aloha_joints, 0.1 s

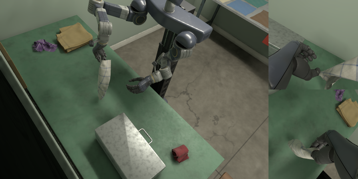R joints 22 107 -81 83 97 -107 136, 481 -66 1154, -9 44 -89, 25 -86 -45, 0, tips 15 49 121, 20 59 126, 4 53 123, -13 50 122, -28 53 109. L joints 70 -30 -47 140 31 -73 22, 409 124 1074, 46 -77 -44, -86 -52 1, 29, tips 15 -25 125, 21 -68 126, 4 -69 126, -13 -69 122, -28 -71 109. Torso joints 635. Base. Camera 936 664 2041, -43 -40 -80, -77 63 10
[1.221, -0.527, -0.825, 2.445, 0.543, -1.268, 0.380, 0.30, 0.015, -0.025, 0.125, 0.021, -0.068, 0.126, 0.004, -0.069, 0.126, -0.013, -0.069, 0.122, -0.028, -0.071, 0.109, 0.389, 1.866, -1.413, 1.450, 1.696, -1.863, 2.379, 0.00, 0.015, 0.049, 0.121, 0.020, 0.059, 0.126, 0.004, 0.053, 0.123, -0.013, 0.050, 0.122, -0.028, 0.053, 0.109, 0.635, 0.000, 0.000, 0.000]

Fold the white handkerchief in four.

[1.211, -0.601, -0.848, 2.465, 0.470, -1.216, 0.368, 0.31, 0.015, -0.025, 0.125, 0.021, -0.069, 0.126, 0.004, -0.069, 0.126, -0.013, -0.070, 0.122, -0.027, -0.071, 0.109, 0.381, 1.845, -1.413, 1.406, 1.715, -1.862, 2.437, 0.00, 0.019, 0.067, 0.111, 0.020, 0.039, 0.118, 0.004, 0.049, 0.121, -0.013, 0.050, 0.122, -0.028, 0.054, 0.109, 0.638, 0.000, 0.000, 0.000]
